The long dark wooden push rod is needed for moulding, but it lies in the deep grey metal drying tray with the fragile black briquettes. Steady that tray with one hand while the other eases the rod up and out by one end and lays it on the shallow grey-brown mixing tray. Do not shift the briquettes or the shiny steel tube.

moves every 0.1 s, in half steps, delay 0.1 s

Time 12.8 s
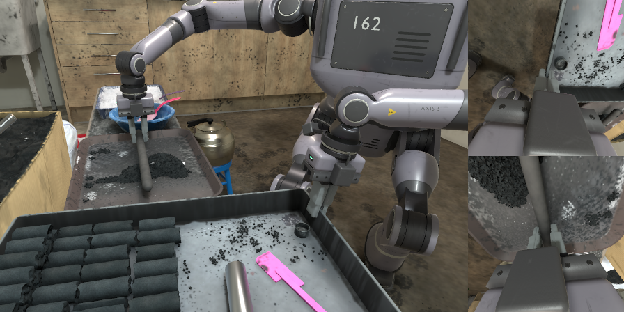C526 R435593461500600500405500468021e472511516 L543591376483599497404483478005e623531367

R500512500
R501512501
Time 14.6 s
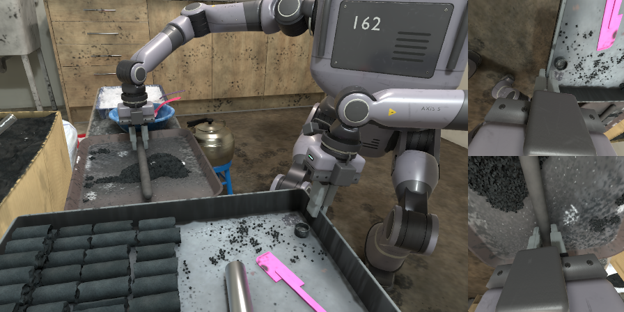C526 R435599461500600499405500468021e472514515 L543591376483598497404483478005e624532367

hold
R500500503501498501525 L500500500500500500535
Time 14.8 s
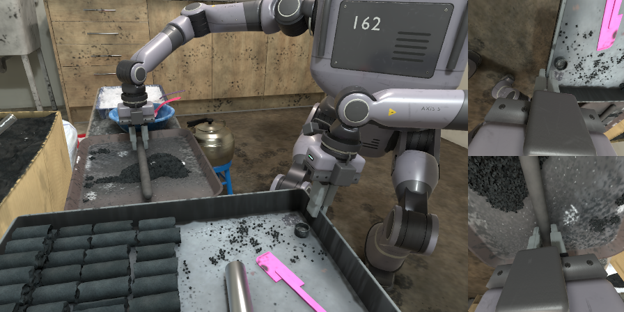C526 R435599461500600499405500468021e472514515 L543591376483598497404483478005e624532367

hold
hold
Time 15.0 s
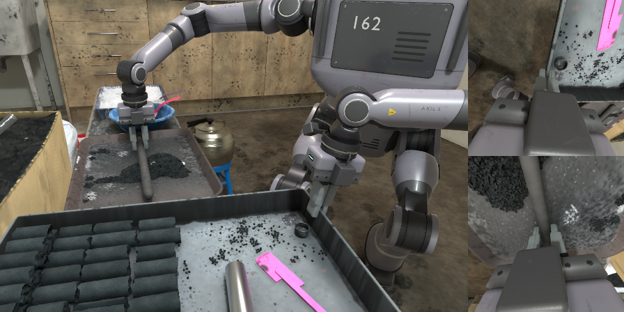C526 R435599461500600499405500467021e472514515 L543591376483598497404482478005e624532367

R500502500
hold
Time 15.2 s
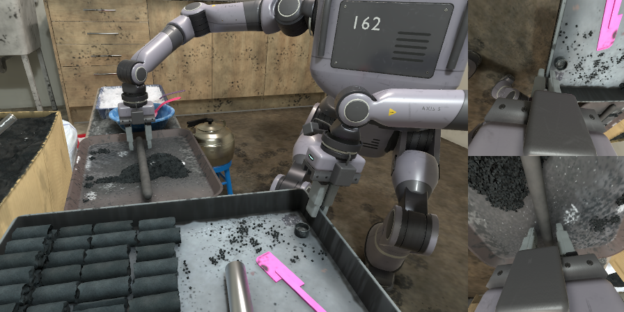C526 R435599461500600500406500467046e472513515 L543591376483598497404482478025e624532367

hold
R500496500 L500498500
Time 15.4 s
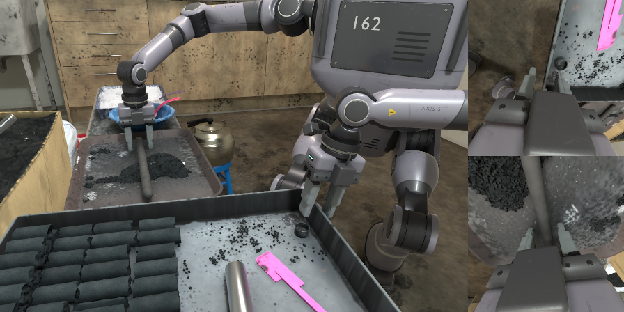C526 R435599461500600500406500467046e472514515 L543591376483598497404482478040e624532367

R500490500 L500492500
R500478500 L503482500
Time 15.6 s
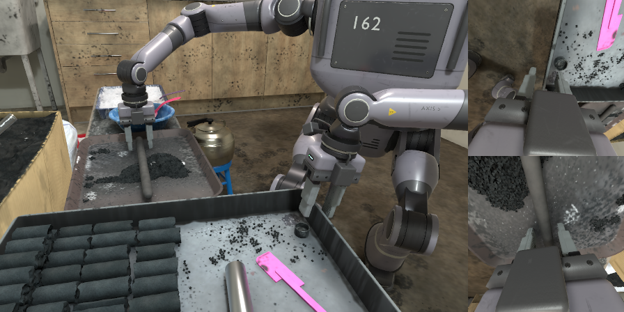C526 R435598461500600500406500467046e472513515 L543591376483598497404483478040e624532367

R500462500 L506470500
R500446500 L507458501
